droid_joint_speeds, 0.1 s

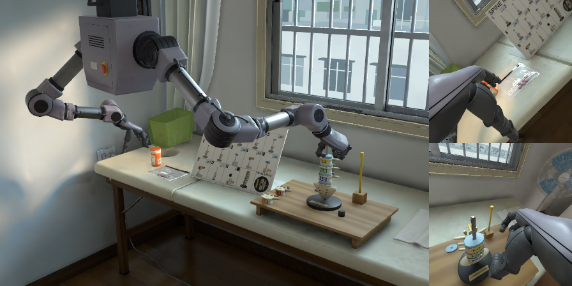R joints 2 52 92 43 -53 49, 518 -563 260, 20 32 -93, 80 -60 -3, 29, tips 16 16 108, 24 77 110, 5 44 74, -11 40 66, -27 38 60. L joints -53 13 133 0 -43 14, 200 304 145, 0 0 -100, -100 0 0, 96, tips 15 12 123, 26 -105 124, 5 -106 125, -16 -106 122, -40 -102 103. Torso joints 470. Base. Camera -850 -1684 866, 57 76 -30, 80 -61 -1

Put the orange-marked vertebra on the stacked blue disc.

[0.01, 0.00, -0.01, 0.01, 0.00, -0.01, 0.69, 0.000, 0.000, 0.000, 0.000, 0.000, 0.000, 0.000, 0.000, 0.000, 0.000, 0.000, 0.000, 0.000, 0.000, 0.000, 0.01, -0.02, 0.00, 0.01, -0.01, -0.02, 0.00, 0.000, 0.000, 0.000, 0.000, 0.000, 0.000, 0.000, 0.000, 0.000, 0.000, 0.000, 0.000, 0.000, 0.000, 0.000, 0.000, 0.000, 0.000, 0.00]
